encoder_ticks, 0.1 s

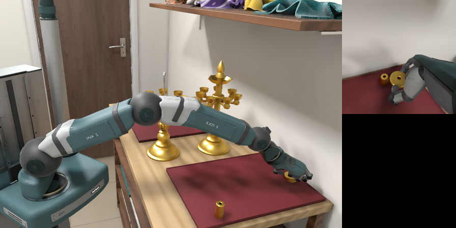R joints -37 58 55 21 44, 687 509 47, -3 49 -87, 100 5 0, 28, tips 17 18 107, 16 76 108, 7 45 63. Torso joints 472. Base. Camera 747 -414 619, -47 79 -39, 85 52 3
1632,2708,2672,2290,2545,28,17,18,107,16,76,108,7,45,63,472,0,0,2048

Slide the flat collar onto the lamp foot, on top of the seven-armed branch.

1611,2770,2546,2350,2547,13,16,25,106,17,70,106,7,45,63,473,0,0,2048
